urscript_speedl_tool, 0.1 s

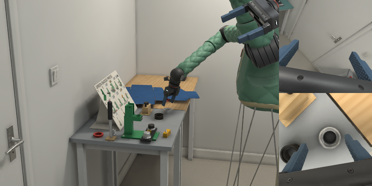R 179 767 2405, -25 94 22, 67 1 75, 80. L 276 136 1145, -91 40 -5, -22 -40 89, 110. Base. Camera 842, 0 28 96, 100 1 0

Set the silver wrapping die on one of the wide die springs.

speedl(in_tool([-0.008, 0.014, 0.071, -0.04, 0.03, 0.06]), a=5) # right
rq_move(70) # right
speedl(in_tool([0.001, 0.000, 0.004, 0.00, 0.00, 0.00]), a=5) # left
rq_move(0) # left
set_base([0.000, 0.000, 0.00])
